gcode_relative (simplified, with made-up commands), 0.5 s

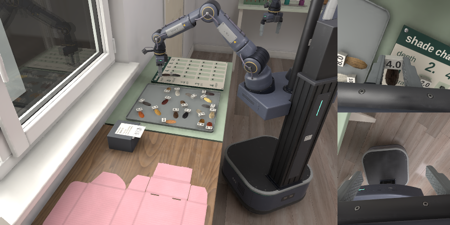R 361 -108 241, 0 0 -100, 0 -100 0, 110. L 402 604 70, 0 0 -100, 96 -27 0, 29. Base. Camera -992 1068 815, 77 -29 -58, -35 -94 0

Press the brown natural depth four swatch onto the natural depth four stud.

T1 G91 G1 X0.1 Y-0.3 Z-0.1
T2 G91 G1 X83.8 Y-98.8 Z-9.5 A0.3 B-0.1 C-14.6 S19.5
